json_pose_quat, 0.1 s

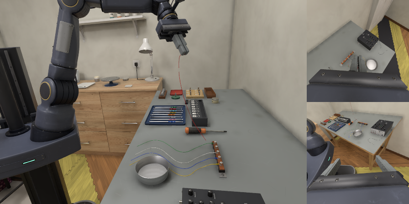R 467 -43 274, -20 80 -56, 98 16 -11, 110. L 322 619 418, 65 3 -76, 4 -100 0, 2. Camera 847 261 465, -86 38 -34, 42 90 -7
{"right": {"position": [0.467, -0.043, 0.274], "rotation": [0.387, -0.591, -0.657, -0.262], "gripper": 0.110}, "left": {"position": [0.322, 0.619, 0.418], "rotation": [0.008, -0.939, -0.019, -0.345], "gripper": 0.002}}

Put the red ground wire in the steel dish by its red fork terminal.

{"right": {"rotation": [0.387, -0.591, -0.657, -0.263]}, "left": {"position": [0.338, 0.569, 0.432], "rotation": [-0.007, -0.934, 0.018, -0.356], "gripper": 0.000}}
